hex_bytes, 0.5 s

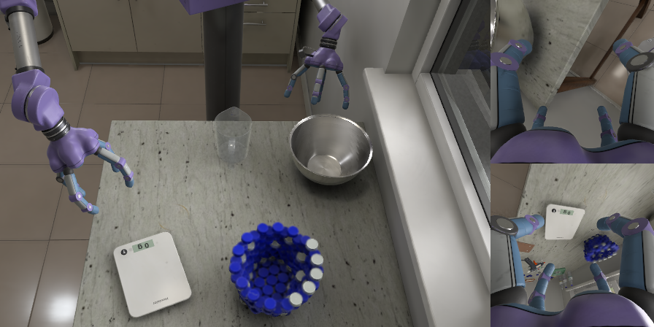R -318 1024 721, 44 87 -21, 88 -47 -9, 135, tips 0 -81 179, 74 0 179, 0 74 179, -73 0 179. L 304 1226 1268, -16 76 -63, -96 3 28, 191, tips 0 106 179, 105 0 179, 0 -105 179, -105 0 179. Camera 2071, 3 79 62, 100 -4 0

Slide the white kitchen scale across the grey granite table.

62A6F29825074B194A5DE80084B8007EE8008018007EE80181C800801D2069A7837DD8789EC03D8007FC7F2800800800800800800800800800
